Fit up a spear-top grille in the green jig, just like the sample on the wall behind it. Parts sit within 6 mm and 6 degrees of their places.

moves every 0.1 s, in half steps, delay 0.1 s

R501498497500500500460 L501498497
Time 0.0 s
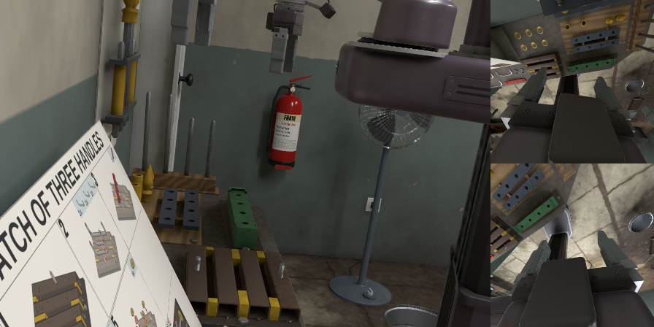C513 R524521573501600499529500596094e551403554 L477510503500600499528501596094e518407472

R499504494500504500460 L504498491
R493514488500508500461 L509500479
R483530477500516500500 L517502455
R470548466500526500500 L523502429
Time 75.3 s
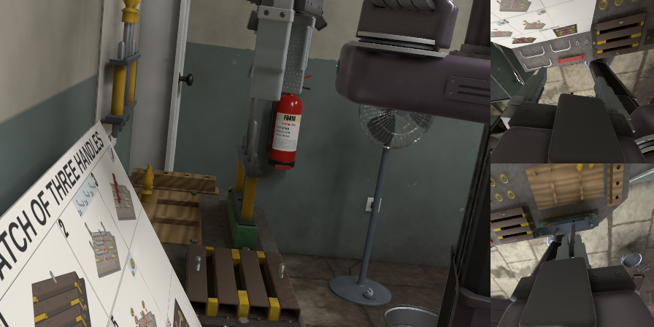C513 R508526537483599499491500600012e548407537 L511516400499600500528501596094e535399427

R503566501
R504556503
R505544502
R504536500
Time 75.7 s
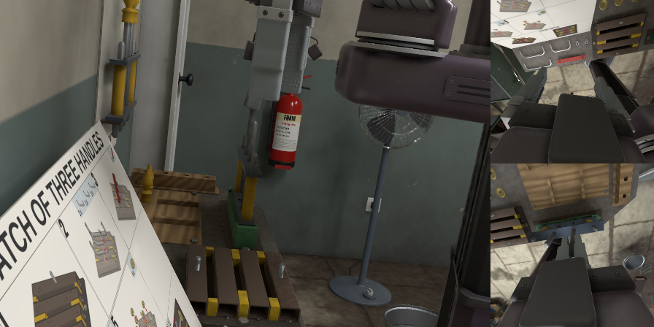C513 R508540537483599499491500600012e542418537 L511516400499600500528501596094e535399427

R503534501
R501532502
R503532501
R503528501
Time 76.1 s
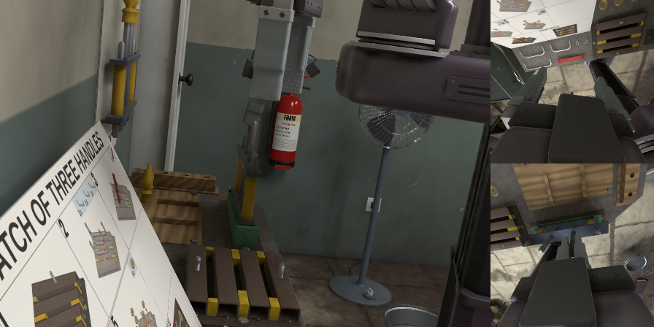C513 R508548537483599499491500600012e541426537 L511516400499600500528501596094e535399427

R503524501
R503514501
R503506501
hold
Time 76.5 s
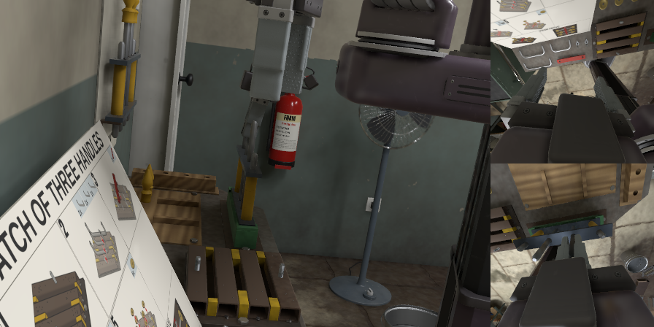C513 R509553537483599499491500600012e541431537 L511516400499600500528501596094e535399427

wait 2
R501500502
hold
R500500500500500500514
hold
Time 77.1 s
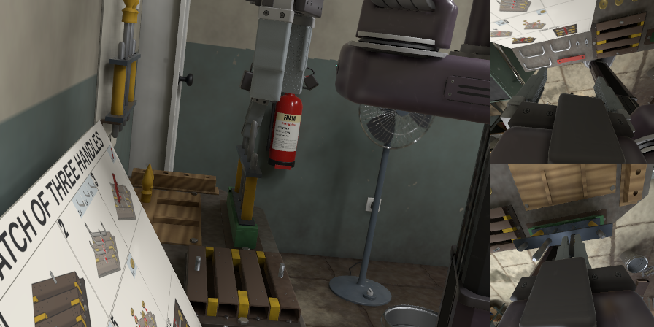C513 R508553537483599499491500600012e541431537 L511516400499600500528501596094e535399427

hold
R501498502
R501496502
R501486502
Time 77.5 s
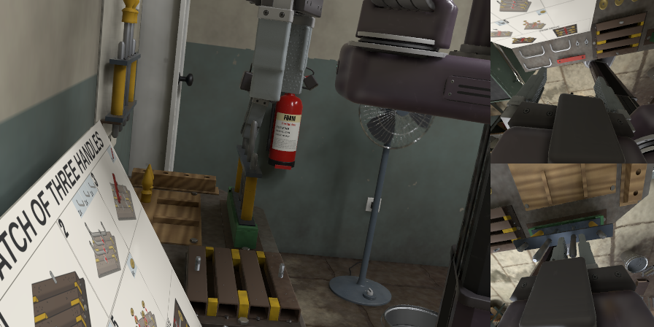C513 R508553537483599499491500600026e541431536 L511516400499600500528501596094e535399427

R503474501
R503452501
R501434502
R495434503500502500500
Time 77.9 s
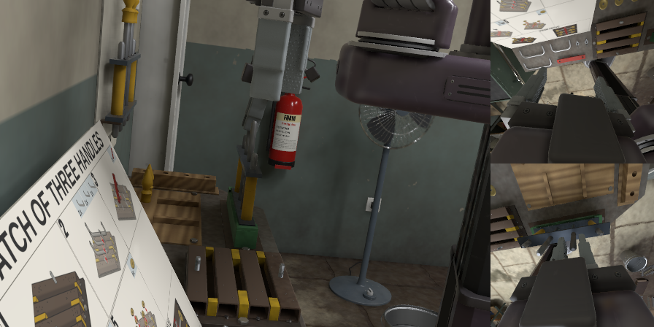C513 R508547537483598499491500600026e542426536 L511516400499600499528501596094e535399427

R490448503500506500516
R478478505500514500500
R464510506501522502500
R448538505496532502500
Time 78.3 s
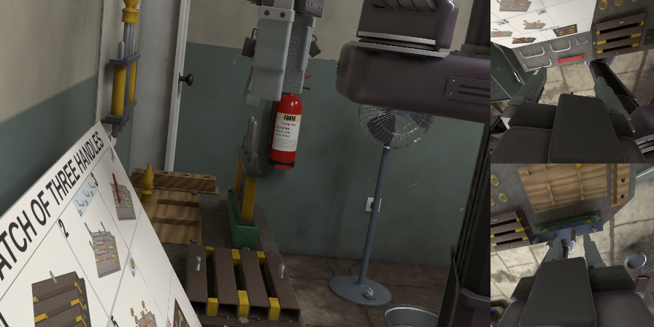C513 R506537537482598500496500600042e538415536 L511516400499600500528501596094e535399427

R438554506491540505500
R430562508489546506500
R427564507489548506500
R426566506489548506500
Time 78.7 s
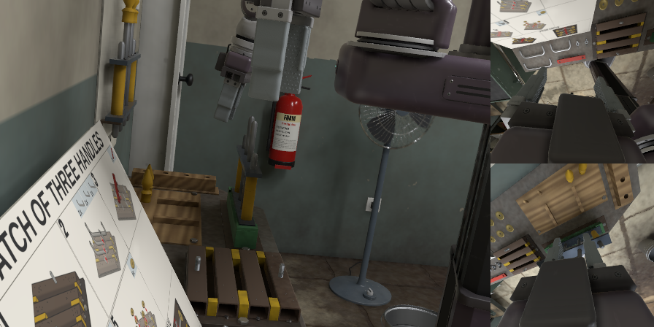C513 R493548538480598501524504597042e527426537 L511516400499600500528501596094e535399427

R424566507490548507500
R430560508492544506500
R438550506497538506500
R449538507506530506500
